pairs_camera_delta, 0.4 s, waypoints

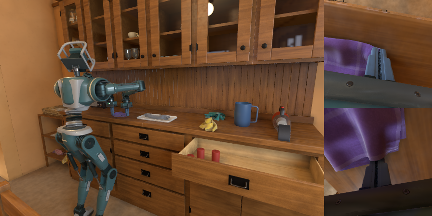R -343 66 1748, 3 98 20, 64 -17 75, 2. L -489 56 1757, 10 98 16, -83 -1 56, 2. Base. Camera 599, -3 -98 -20

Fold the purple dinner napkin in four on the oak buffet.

R: position x=+36 y=+3 z=-19 rotation rx=-0.2 ry=+0.0 rz=-0.1 grip=+1 | L: position x=+35 y=+4 z=-19 rotation rx=+2.5 ry=-0.7 rz=+2.8 grip=-2
